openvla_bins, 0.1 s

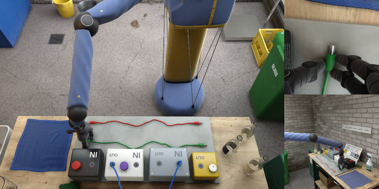R -317 268 1310, 2 51 86, 0 -86 51, 13, tips 0 -23 177, 15 16 178, -15 8 178. Base. Camera 1283, -2 -53 -85

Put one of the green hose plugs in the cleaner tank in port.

128 128 128 128 128 128 0 128 132 126 128 125 127 128 126 127 128 128 128
